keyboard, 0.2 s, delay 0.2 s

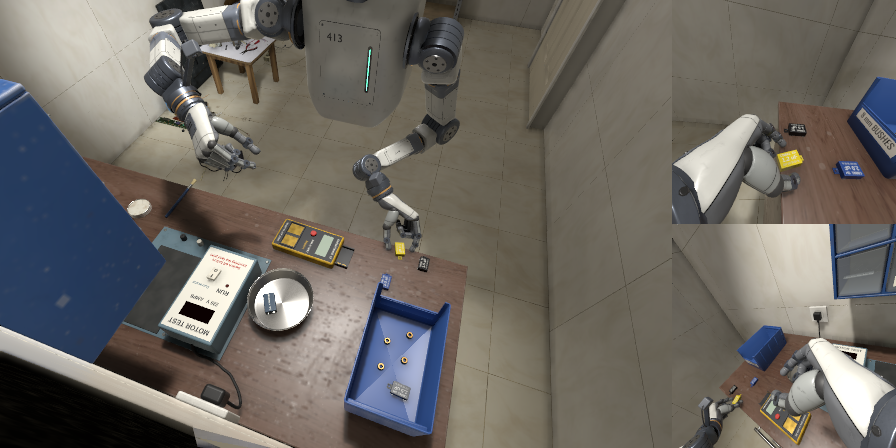R -164 472 500, 82 57 -4, -5 0 -100, 14, tips 15 27 124, 15 67 125, 6 44 74, -10 40 66, -21 39 60. L 177 748 462, -6 70 -72, -100 -1 8, 28, tips 15 -17 125, 15 -76 126, 7 -43 74, -10 -40 66, -21 -39 60. Camera 757, 1 81 58, 100 -1 0

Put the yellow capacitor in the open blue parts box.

L> r2 x13 thumb 1 -11 -2 index 1 10 -1 middle 0 0 -2 ring 0 0 -2 little 0 0 -2
